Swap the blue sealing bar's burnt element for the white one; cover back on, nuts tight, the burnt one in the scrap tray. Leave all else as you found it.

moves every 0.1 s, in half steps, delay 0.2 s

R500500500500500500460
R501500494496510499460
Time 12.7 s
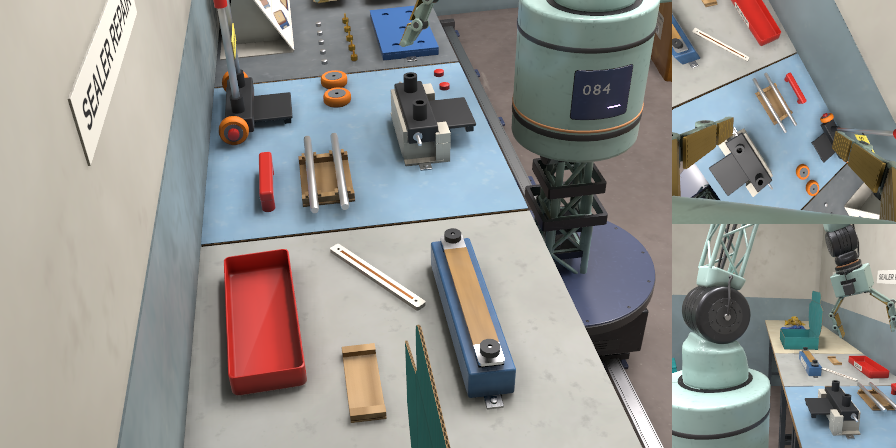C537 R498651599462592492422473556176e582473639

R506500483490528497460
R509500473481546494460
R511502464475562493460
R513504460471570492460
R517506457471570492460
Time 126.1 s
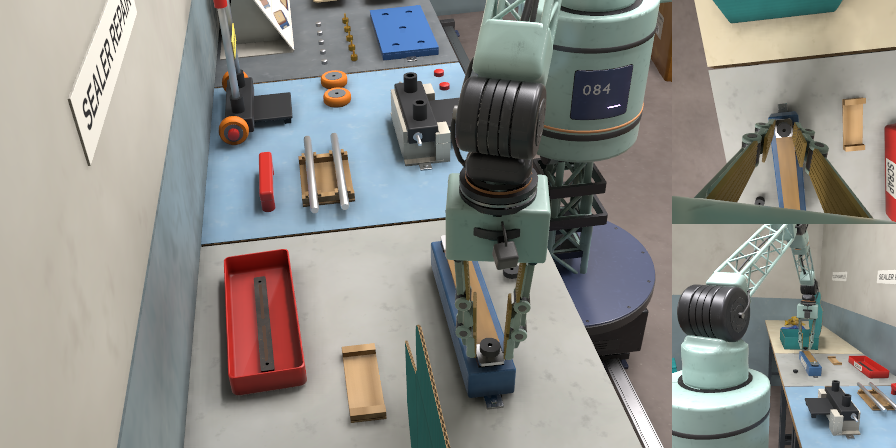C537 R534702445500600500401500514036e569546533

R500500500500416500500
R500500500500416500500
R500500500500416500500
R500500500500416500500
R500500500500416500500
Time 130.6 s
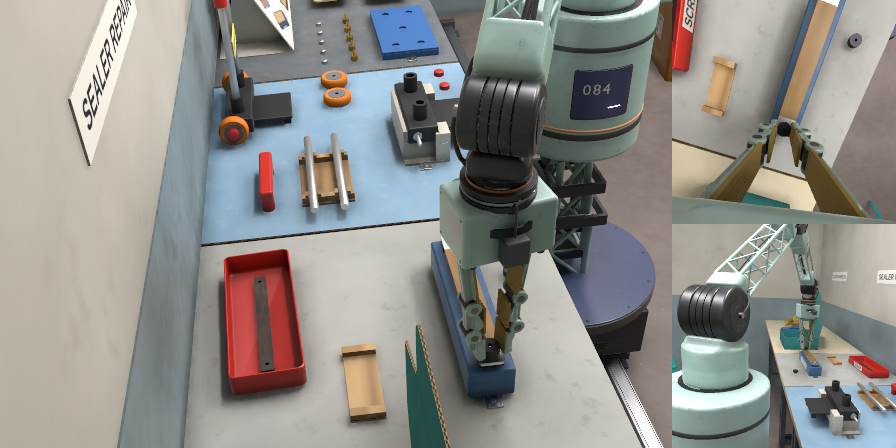C537 R534701445500600500598500519025e569546533

R500500498500584500500
R500500498500586500500
R500500498500586500500
R500500498500584500500
R500502498500584500500
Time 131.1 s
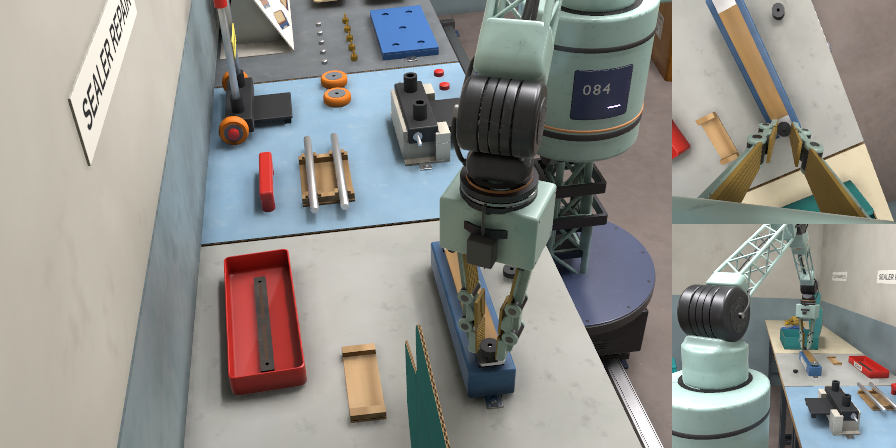C537 R534701445500600500584500446025e569546533

R500502498500584500500
R500502498500586500500
R500502498500586500500
R500502498500584500500
R500502498500584500500
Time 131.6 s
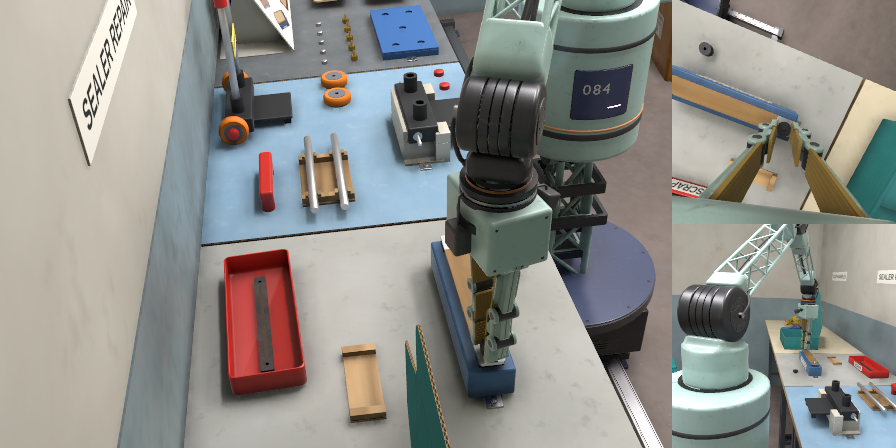C537 R534701445500600500523500403025e569546533

R500502498500584502500
R500502498500586502500
R500502498500586500500
R500502498498584500500
R500502498498584500500
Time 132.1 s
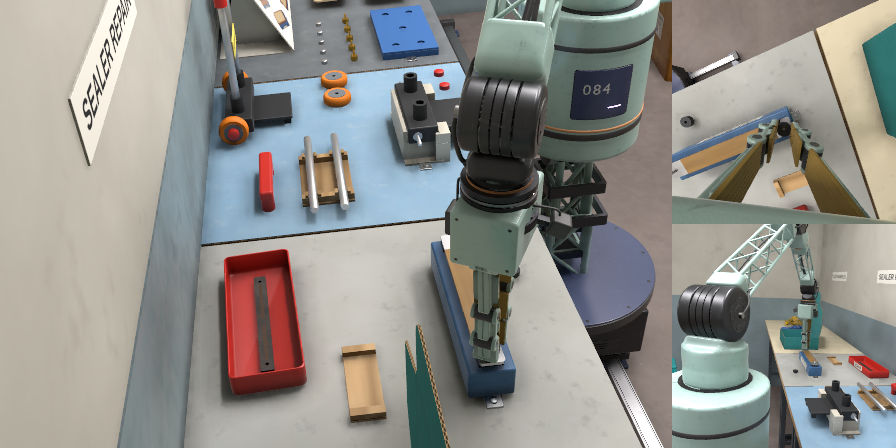C537 R534701445500600501449500414025e569546533

R500502498498584500500
R500502498498584500500
R500502498498586500500
R500502498498586500500
R500502498500564500500
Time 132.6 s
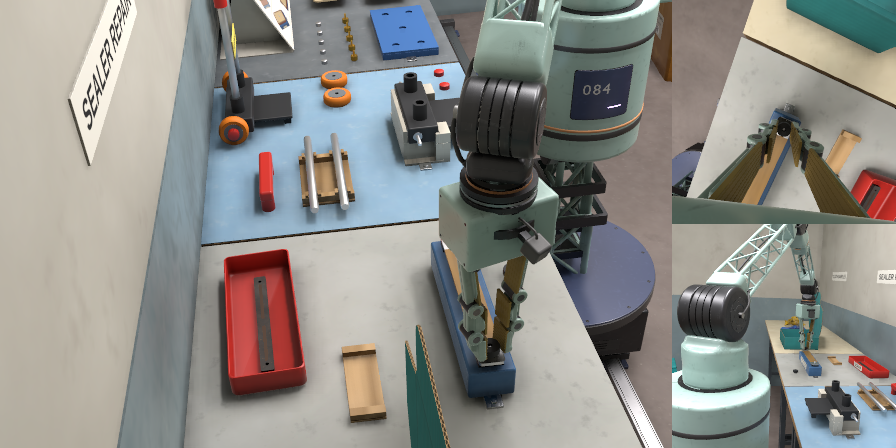C537 R534701445500600500404500473025e569546533

R500502498500530500500
hold
hold
R500502498498502500511
hold
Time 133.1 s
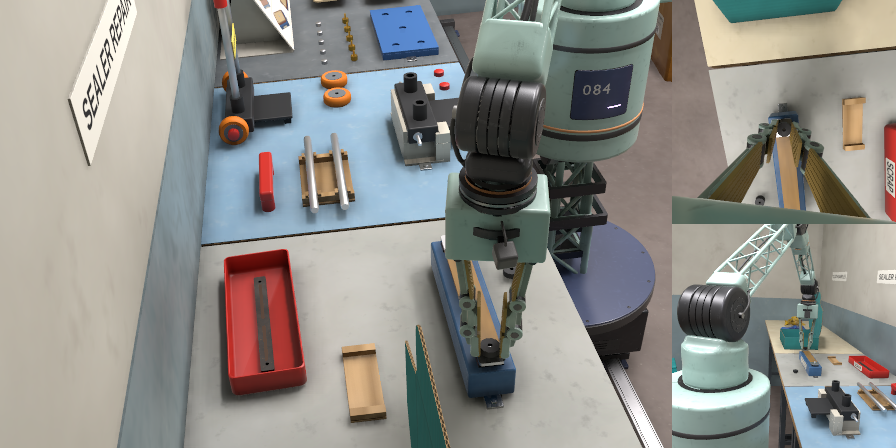C537 R534701445500600500401500516025e569546533

hold
hold
hold
hold
R500500500500492500500
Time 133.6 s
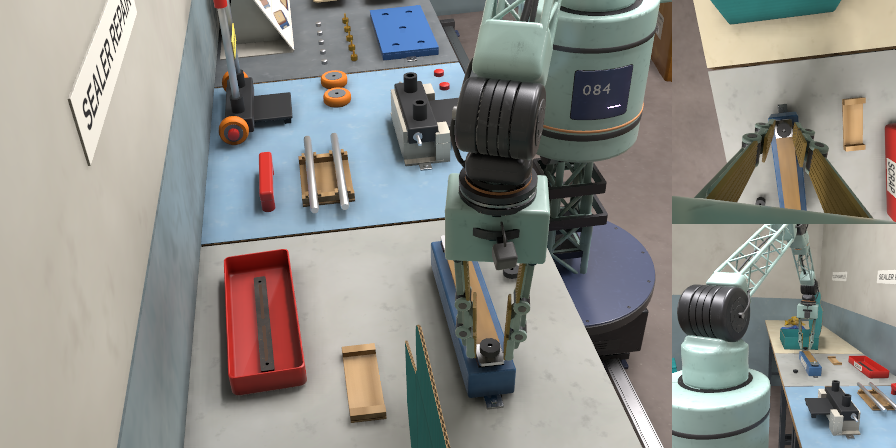C537 R534702445500600500401500517036e569546533

R500500500500462500500
R500500500500432500500
R500500500500418502500
R500500500500418502500
R500500500500416500500
